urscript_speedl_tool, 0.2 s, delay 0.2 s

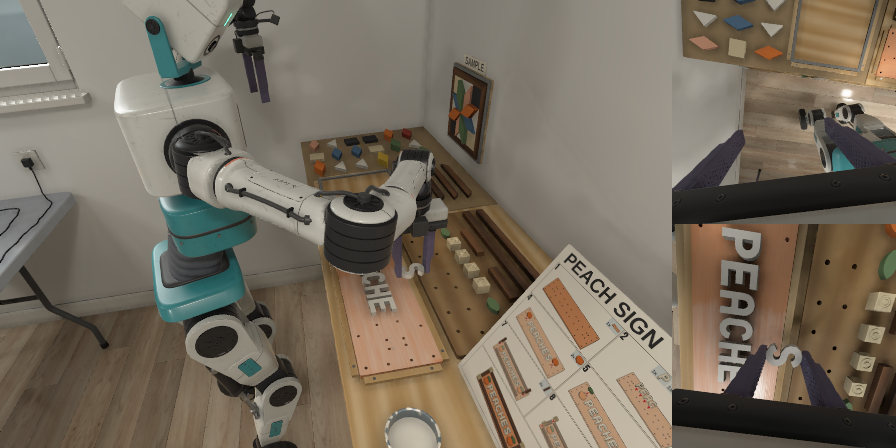R 128 588 662, 1 100 1, 99 -1 14, 54. L -264 314 1206, 0 100 0, 42 0 -91, 128. Base. Camera 635, -4 56 82, 100 8 0

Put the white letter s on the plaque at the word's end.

speedl(in_tool([-0.171, -0.135, 0.002, 0.00, 0.00, 0.00]), a=5) # right
rq_move(170) # right
speedl(in_tool([0.000, 0.000, 0.000, 0.00, 0.00, 0.00]), a=5) # left
rq_move(0) # left
set_base([0.000, 0.000, 0.00])
